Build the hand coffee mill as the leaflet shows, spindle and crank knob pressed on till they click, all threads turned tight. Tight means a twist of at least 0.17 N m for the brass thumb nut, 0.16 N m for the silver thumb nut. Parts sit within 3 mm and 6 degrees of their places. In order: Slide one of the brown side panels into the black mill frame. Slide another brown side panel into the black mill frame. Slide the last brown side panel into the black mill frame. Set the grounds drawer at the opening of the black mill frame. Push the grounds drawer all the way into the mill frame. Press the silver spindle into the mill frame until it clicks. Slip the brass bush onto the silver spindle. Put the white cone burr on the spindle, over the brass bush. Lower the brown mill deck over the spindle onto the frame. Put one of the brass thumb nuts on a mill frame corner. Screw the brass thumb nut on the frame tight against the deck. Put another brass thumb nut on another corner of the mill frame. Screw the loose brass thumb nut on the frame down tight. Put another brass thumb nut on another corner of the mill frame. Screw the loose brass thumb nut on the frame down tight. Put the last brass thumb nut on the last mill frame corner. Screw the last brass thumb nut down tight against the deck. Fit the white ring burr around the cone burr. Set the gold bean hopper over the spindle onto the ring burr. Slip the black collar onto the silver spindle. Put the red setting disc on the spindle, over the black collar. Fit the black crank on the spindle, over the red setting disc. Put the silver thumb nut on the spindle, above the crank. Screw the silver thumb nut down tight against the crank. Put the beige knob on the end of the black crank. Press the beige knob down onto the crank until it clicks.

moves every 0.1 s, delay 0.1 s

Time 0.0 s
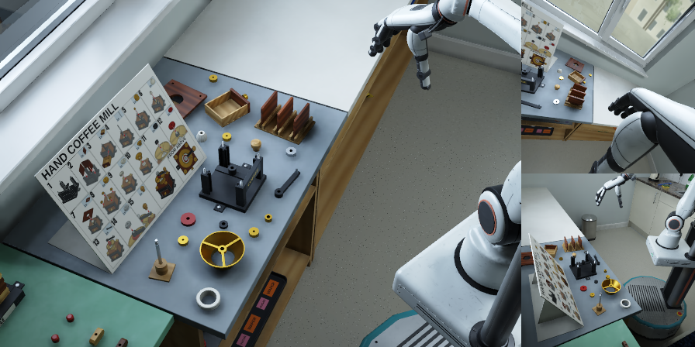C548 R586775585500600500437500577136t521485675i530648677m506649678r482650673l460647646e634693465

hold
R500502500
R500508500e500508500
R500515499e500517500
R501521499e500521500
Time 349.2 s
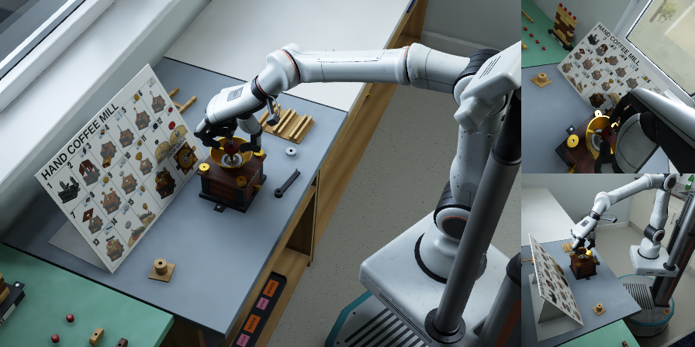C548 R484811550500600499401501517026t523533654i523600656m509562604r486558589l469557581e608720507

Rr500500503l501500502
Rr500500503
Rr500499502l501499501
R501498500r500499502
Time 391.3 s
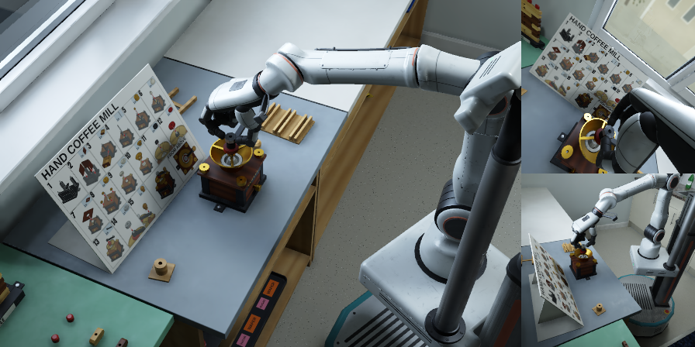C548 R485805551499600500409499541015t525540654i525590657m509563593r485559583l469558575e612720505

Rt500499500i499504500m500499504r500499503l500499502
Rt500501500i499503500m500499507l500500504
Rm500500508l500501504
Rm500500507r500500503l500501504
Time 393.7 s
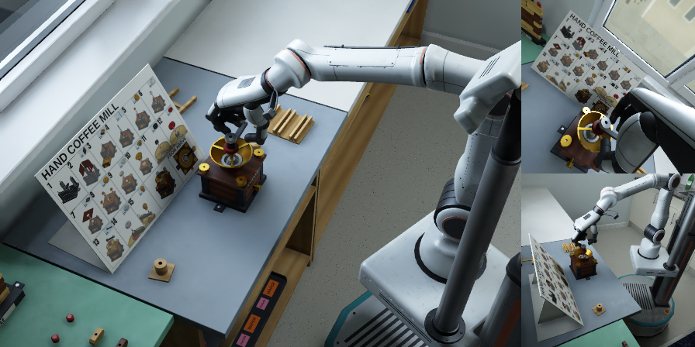C548 R490804554500600500409500541018t524539655i524595657m509562605r486557594l470555584e614720504

R481500501i500498499
R489499491i500501500
R494498486i500502501
R493499487i500502501
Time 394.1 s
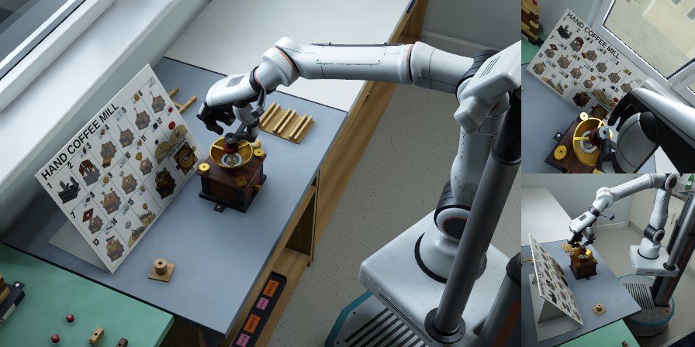C548 R484804553501600500409501541019t522536655i525592656m509562605r486557594l470555584e609720506

R491500488t503505499
R492500491
R506499491t502506499
R521498492t501505499
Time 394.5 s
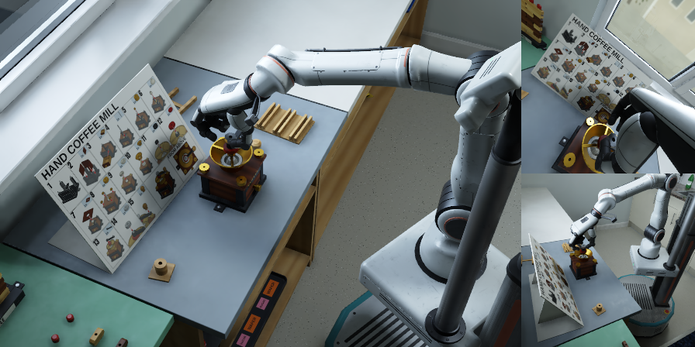C548 R481805548501600500409500541017t525539655i525593656m509562605r486557594l470555584e610720505

R521498499t500501500
R512499508t499498500
R508500514
R510500515
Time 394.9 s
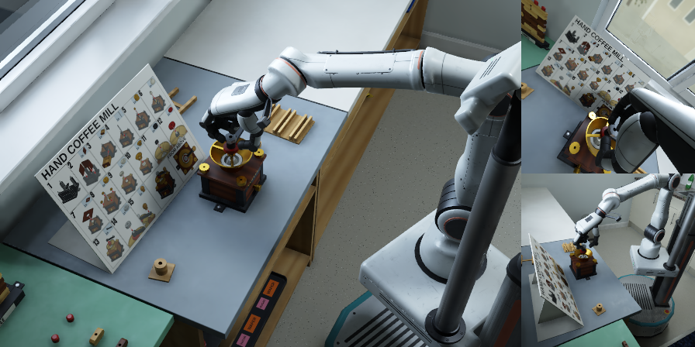C548 R487804549500600501409500540017t525541654i525597657m509562605r486557594l470555584e614720504

R513501512
R511501509i500494498
R496500510i500493498
R481500509i500494498
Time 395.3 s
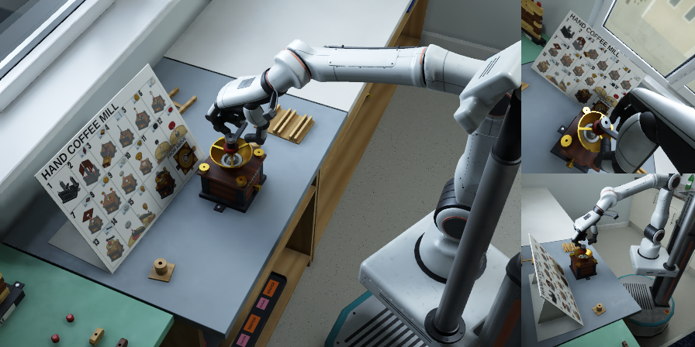C548 R490805554500600500409500541018t524539654i524595657m509562605r486557594l470555584e614720504

R481500501i500499499
R489499491i500501500
R495498487i500502501
R493499486
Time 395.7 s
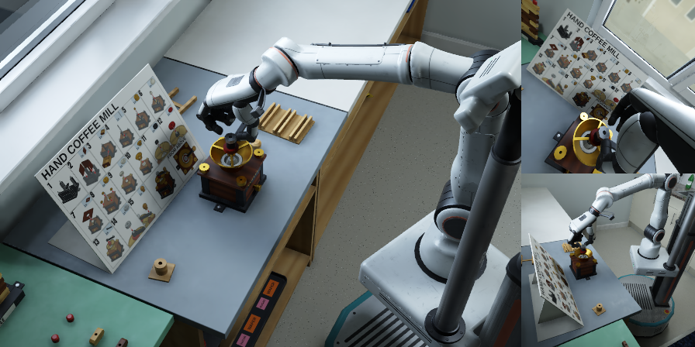C548 R484805553501600500409501541019t522536655i524592656m509562605r486557594l470555584e609720506

R490500488t503505499
R491500491t503506499
R507499491
R522499491t501505499
